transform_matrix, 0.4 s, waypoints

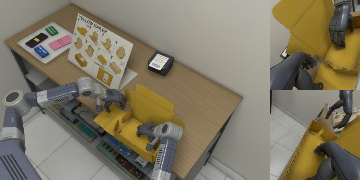R 584 -19 894, -1 0 -100, 9 100 0, 83, tips 15 -2 124, 21 96 125, 4 96 125, -12 96 122, -27 97 106. L 594 186 964, 3 1 -100, -86 50 -2, 52, tips 15 -13 124, 21 -80 126, 4 -81 125, -13 -80 121, -27 -82 109. Base. Camera 96 -355 2011, 48 40 -78, 64 -77 0
right matrix: -0.996 0.091 -0.011 0.584 0.091 0.996 0.001 -0.019 0.011 0.000 -1.000 0.894; gripper: 0.083; thumb: 0.015 -0.002 0.124; index: 0.021 0.096 0.125; middle: 0.004 0.096 0.125; ring: -0.012 0.096 0.122; little: -0.027 0.097 0.106
left matrix: -0.503 -0.864 0.030 0.594 -0.864 0.504 0.010 0.186 -0.024 -0.021 -0.999 0.964; gripper: 0.052; thumb: 0.015 -0.013 0.124; index: 0.021 -0.080 0.126; middle: 0.004 -0.081 0.125; ring: -0.013 -0.080 0.121; little: -0.027 -0.082 0.109
base: 0.000 0.000 0.000

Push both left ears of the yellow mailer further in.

right matrix: -0.996 0.090 -0.011 0.584 0.090 0.996 0.001 -0.019 0.011 0.000 -1.000 0.880; thumb: 0.015 -0.001 0.124; index: 0.021 0.097 0.126
left matrix: -0.239 -0.971 -0.002 0.594 -0.971 0.239 0.002 0.180 -0.001 0.002 -1.000 0.941; thumb: 0.015 -0.013 0.125; ring: -0.013 -0.081 0.121; little: -0.028 -0.083 0.109
